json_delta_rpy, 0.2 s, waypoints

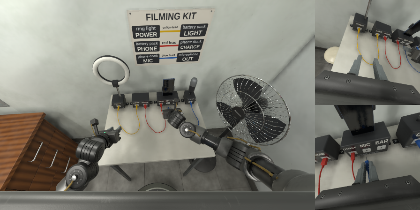R 625 -77 43, 76 10 -64, 13 -99 0, 10. L 433 218 137, 74 -11 -66, -1 -99 15, 34. Base. Head 0 52. Camera 125 0 740, 61 0 -79, 0 -100 0

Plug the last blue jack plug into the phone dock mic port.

{"right": {"position": {"x": 15.1, "y": 0.3, "z": -2.7}, "rotation": {"roll": 0.0, "pitch": 0.0, "yaw": -2.2}, "grip": 0.00}, "left": {"position": {"x": 0.0, "y": -0.2, "z": 0.0}}}
